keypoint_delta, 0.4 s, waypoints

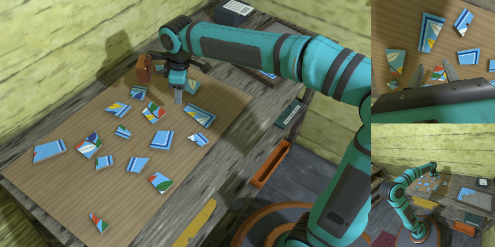R -16 755 770, 1 100 0, -12 1 -99, 47. Camera 856, 0 76 65, 100 0 0

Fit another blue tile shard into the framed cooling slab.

R348527421526500488471499507
